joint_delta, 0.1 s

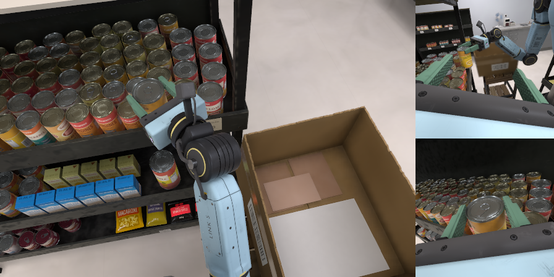R joints -5 8 10 135 -130 55 -28, 444 -205 1246, 87 48 -11, 48 -88 0, 64. L joints 26 36 -16 112 122 -74 107, 373 106 1318, -13 -99 -7, -94 15 -31, 110. Torso joints 516. Camera 48 -287 1675, 52 -3 -85, -17 -98 -6

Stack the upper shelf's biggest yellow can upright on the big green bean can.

R467523510520560493476490
